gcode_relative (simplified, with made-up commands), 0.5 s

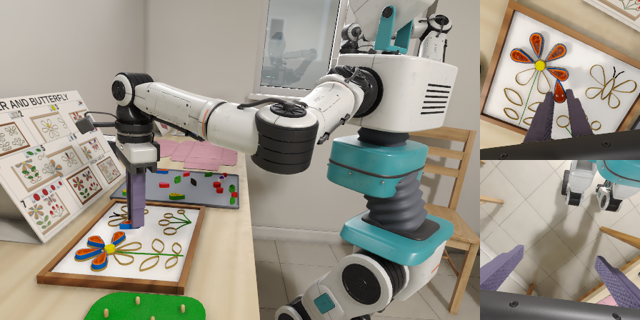R 312 -203 274, 0 0 -100, 0 100 0, 128. L 237 623 59, 1 -1 -100, 99 -15 1, 22. Base. Camera -318 856 370, 71 -65 -28, -65 -75 9

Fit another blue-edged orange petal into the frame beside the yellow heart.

T2 G91 G1 X-24.4 Y11.4 Z-9.8 A0.2 B-0.1 C-1.8 S17.1
